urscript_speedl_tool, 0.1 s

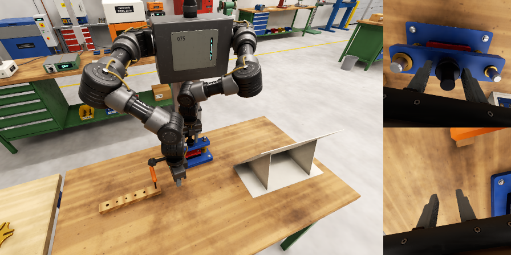R -69 642 422, 0 100 0, -37 0 93, 32. L -18 641 651, 0 100 0, 97 0 26, 53. Base. Camera 1624, -1 64 76, 100 1 0

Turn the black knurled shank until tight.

speedl(in_tool([0.000, 0.000, 0.000, 0.00, 0.00, 0.00]), a=5) # right
rq_move(182) # right
speedl(in_tool([0.003, -0.003, 0.001, 0.00, -0.01, -2.10]), a=5) # left
rq_move(132) # left
set_base([0.000, 0.000, 0.00])
